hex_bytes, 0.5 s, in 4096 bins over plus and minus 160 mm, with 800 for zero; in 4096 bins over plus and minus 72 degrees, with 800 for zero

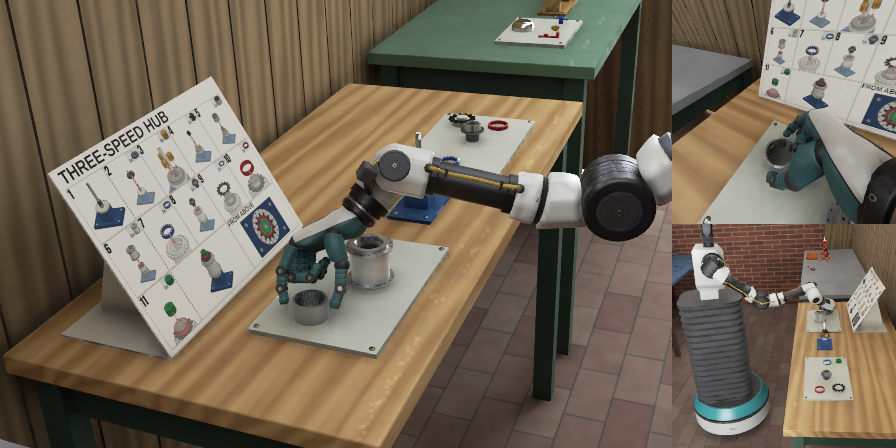R -81 697 1157, -15 80 -58, -97 0 25, 41, tips 15 9 124, 15 85 125, 6 44 74, -10 40 66, -21 39 60. Base. Camera 735, -3 45 89, 100 6 0

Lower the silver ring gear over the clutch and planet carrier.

7FA7F680E800800800A9B801841800800798800800800800800800800800800800800800800
